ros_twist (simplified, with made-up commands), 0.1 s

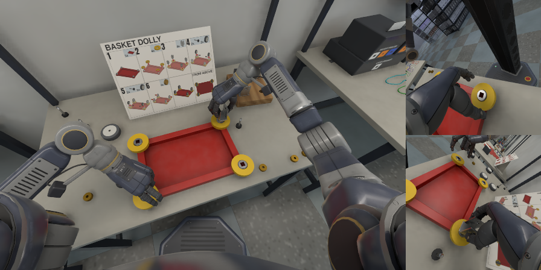R 534 -73 94, 3 2 -100, -33 95 0, 28, tips 15 25 124, 24 67 126, 6 67 125, -10 43 56, -22 41 51. L 231 182 80, -1 0 -100, 44 90 0, 89, tips 15 5 124, 24 -99 126, 7 -99 126, -10 -40 66, -21 -39 59. Base. Head 0 57. Camera 103 1 599, 54 0 -84, 0 -100 0

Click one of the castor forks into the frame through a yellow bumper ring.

right_twist: {linear: {x: 0.000, y: 0.000, z: 0.000}, angular: {x: 0.00, y: 0.00, z: 0.00}}
right_gripper: {position: 0.013}
right_thumb: {thumb_x: 0.001, thumb_y: -0.009, thumb_z: 0.009}
right_index: {index_x: 0.003, index_y: 0.008, index_z: 0.011}
right_middle: {middle_x: 0.000, middle_y: 0.000, middle_z: 0.000}
right_ring: {ring_x: 0.000, ring_y: 0.000, ring_z: 0.000}
right_little: {little_x: 0.000, little_y: 0.000, little_z: 0.000}
left_twist: {linear: {x: 0.000, y: 0.000, z: 0.000}, angular: {x: 0.00, y: 0.00, z: 0.00}}
left_gripper: {position: 0.089}
left_thumb: {thumb_x: 0.000, thumb_y: 0.000, thumb_z: 0.000}
left_index: {index_x: 0.000, index_y: 0.000, index_z: 0.000}
left_middle: {middle_x: 0.000, middle_y: 0.000, middle_z: 0.000}
left_ring: {ring_x: 0.000, ring_y: 0.000, ring_z: 0.000}
left_little: {little_x: 0.000, little_y: 0.000, little_z: 0.000}
cmd_vel: {linear: {x: 0.000, y: 0.000}, angular: {z: 0.00}}
head: {pan: 0.00, tilt: 0.00}
